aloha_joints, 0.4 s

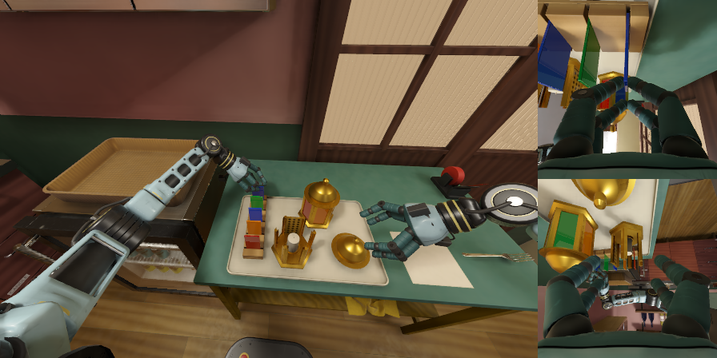R joints 60 95 -65 127 -52 57 27, 375 -222 1016, 11 70 -71, -99 16 0, 69, tips 19 -43 131, 19 43 131, -19 43 131, -19 -43 131. L joints 57 26 -47 65 -89 78 26, 589 77 939, 3 -69 -72, 100 5 0, 0, tips 19 6 130, 19 -10 131, -19 -6 130, -19 6 130. Torso joints 706. Base. Camera 135 6 1410, 71 6 -70, 8 -100 0
[0.991, 0.449, -0.818, 1.131, -1.561, 1.363, 0.453, 0.00, 0.019, 0.006, 0.130, 0.019, -0.010, 0.131, -0.019, -0.006, 0.130, -0.019, 0.006, 0.130, 1.047, 1.666, -1.142, 2.213, -0.907, 1.002, 0.478, 0.62, 0.019, -0.043, 0.131, 0.019, 0.043, 0.131, -0.019, 0.043, 0.131, -0.019, -0.043, 0.131, 0.706, 0.000, 0.000, 0.000]

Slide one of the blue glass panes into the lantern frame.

[1.091, 0.451, -0.806, 1.150, -1.527, 1.466, 0.499, 0.00, 0.019, -0.004, 0.126, 0.019, 0.006, 0.124, -0.019, 0.007, 0.123, -0.019, -0.007, 0.123, 1.047, 1.667, -1.143, 2.214, -0.907, 1.002, 0.478, 0.62, 0.019, -0.043, 0.131, 0.019, 0.044, 0.131, -0.019, 0.043, 0.131, -0.019, -0.043, 0.131, 0.706, 0.000, 0.000, 0.000]
